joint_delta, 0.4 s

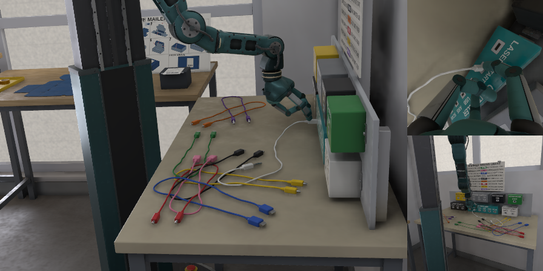R joints -76 21 57 0 -78 26, 238 470 56, 41 50 -76, 49 59 65, 37, tips 0 29 107, 23 13 152, -22 13 152. Torso joints 834. Base. Camera 1424 -544 554, -83 46 -33, 51 86 -7

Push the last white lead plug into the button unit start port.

R575331797502370311499t500500499i500500499m499501500 B500500500
